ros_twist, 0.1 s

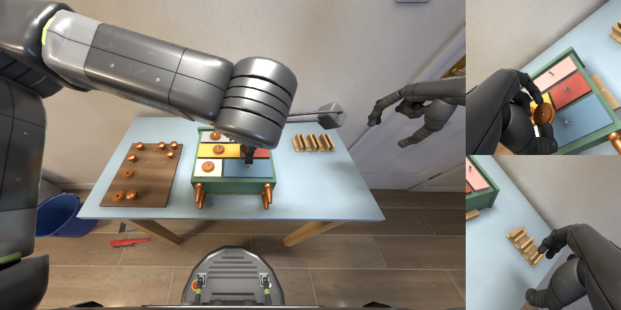R 381 -345 229, 0 0 -100, 94 33 0, 55, tips 15 12 125, 24 81 125, 6 82 125, -10 40 66, -22 39 59. L 371 -37 174, 0 0 -100, -100 -2 0, 17, tips 16 -24 107, 19 -67 108, 7 -45 63, -10 -43 57, -22 -41 52. Base. Head 0 46. Camera 132 -3 469, 60 0 -80, 0 -100 0

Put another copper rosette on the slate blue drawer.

right_twist: {linear: {x: 0.000, y: 0.000, z: 0.000}, angular: {x: 0.00, y: 0.00, z: 0.00}}
right_gripper: {position: 0.055}
right_thumb: {thumb_x: 0.000, thumb_y: 0.000, thumb_z: 0.000}
right_index: {index_x: 0.000, index_y: 0.000, index_z: 0.000}
right_middle: {middle_x: 0.000, middle_y: 0.000, middle_z: 0.000}
right_ring: {ring_x: 0.000, ring_y: 0.000, ring_z: 0.000}
right_little: {little_x: 0.000, little_y: 0.000, little_z: 0.000}
left_twist: {linear: {x: -0.006, y: -0.012, z: -0.049}, angular: {x: 0.03, y: 0.00, z: -0.02}}
left_gripper: {position: 0.002}
left_thumb: {thumb_x: 0.000, thumb_y: 0.000, thumb_z: 0.000}
left_index: {index_x: 0.000, index_y: 0.000, index_z: 0.000}
left_middle: {middle_x: 0.000, middle_y: 0.000, middle_z: 0.000}
left_ring: {ring_x: 0.000, ring_y: 0.000, ring_z: 0.000}
left_little: {little_x: 0.000, little_y: 0.000, little_z: 0.000}
cmd_vel: {linear: {x: 0.000, y: 0.000}, angular: {z: 0.00}}
head: {pan: 0.00, tilt: 0.00}
